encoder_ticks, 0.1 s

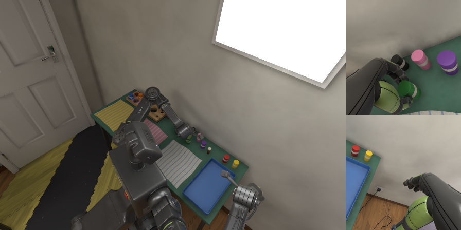R joints 31 119 2 118 114 -73 27, 338 -372 254, 0 0 -100, 100 0 0, 96, tips 15 -12 123, 21 106 124, 4 106 125, -13 107 122, -28 104 102. L joints 112 29 -108 120 -107 95 -56, 441 119 50, 0 0 -100, -82 -57 0, 26, tips 15 -26 124, 23 -68 125, 6 -66 125, -10 -40 62, -21 -40 55. Torso joints 236. Base. Camera -120 -431 1076, 42 55 -72, 83 -56 5
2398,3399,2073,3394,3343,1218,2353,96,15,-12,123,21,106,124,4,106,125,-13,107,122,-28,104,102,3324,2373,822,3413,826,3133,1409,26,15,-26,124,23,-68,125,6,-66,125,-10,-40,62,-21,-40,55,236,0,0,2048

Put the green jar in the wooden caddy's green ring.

2398,3399,2073,3394,3343,1218,2353,96,15,-12,123,21,106,124,4,106,125,-13,107,122,-28,104,102,3325,2374,822,3413,826,3134,1409,12,15,-35,122,23,-63,124,6,-61,124,-10,-40,59,-21,-40,53,236,0,0,2048
